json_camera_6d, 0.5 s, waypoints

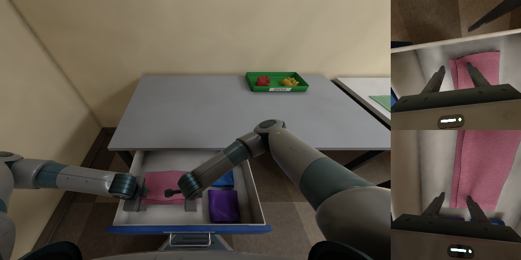R -17 337 687, 0 58 81, 0 -81 58, 69. L -244 338 687, 0 58 81, 0 -81 58, 70. Base. Head 0 49. Camera 1423, 0 -66 -75
{"right": {"position": [-0.017, 0.337, 0.687], "rotation": [-1.000, -0.003, -0.001, 0.002, -0.812, 0.584], "gripper": 0.069}, "left": {"position": [-0.244, 0.338, 0.687], "rotation": [-1.000, -0.001, -0.004, -0.001, -0.811, 0.585], "gripper": 0.070}, "base": [0.000, 0.000, 0.000], "head": [-0.001, 0.851]}

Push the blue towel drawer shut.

{"right": {"position": [-0.017, 0.315, 0.663], "rotation": [-1.000, -0.004, -0.003, 0.001, -0.778, 0.628], "gripper": 0.071}, "left": {"position": [-0.244, 0.316, 0.663], "rotation": [-1.000, 0.001, -0.002, -0.002, -0.776, 0.631], "gripper": 0.071}, "base": [0.000, 0.000, 0.000], "head": [-0.001, 0.850]}
